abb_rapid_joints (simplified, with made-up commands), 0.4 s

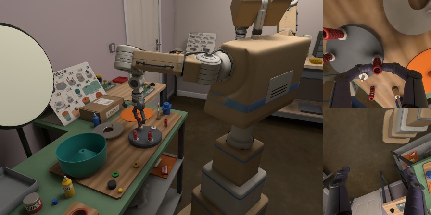R joints -23 137 37 121 -68 38 64, 317 -350 1156, 0 0 -100, 0 100 0, 126, tips 0 -74 146, 0 74 147. L joints 101 45 -122 97 -65 4 -43, 392 355 928, 0 0 -100, 100 -6 0, 15, tips 0 17 129, 0 -15 130. Torso joints 578. Base. Camera -452 829 1495, 72 -53 -45, -60 -80 -1
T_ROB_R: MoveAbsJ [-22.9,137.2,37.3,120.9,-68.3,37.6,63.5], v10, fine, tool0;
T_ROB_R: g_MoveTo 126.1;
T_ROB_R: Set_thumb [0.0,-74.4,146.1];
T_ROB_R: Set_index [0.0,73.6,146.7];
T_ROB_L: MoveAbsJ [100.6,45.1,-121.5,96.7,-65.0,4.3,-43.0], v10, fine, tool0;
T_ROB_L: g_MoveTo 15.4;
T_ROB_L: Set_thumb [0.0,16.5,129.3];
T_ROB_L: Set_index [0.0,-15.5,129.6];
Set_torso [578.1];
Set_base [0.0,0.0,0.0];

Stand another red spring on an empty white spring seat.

T_ROB_L: MoveAbsJ [99.6,45.0,-121.6,96.2,-64.2,3.7,-43.3], v20, fine, tool0;
T_ROB_L: g_MoveTo 0.4;
T_ROB_L: Set_thumb [0.0,12.7,127.4];
T_ROB_L: Set_index [0.0,-8.8,126.7];
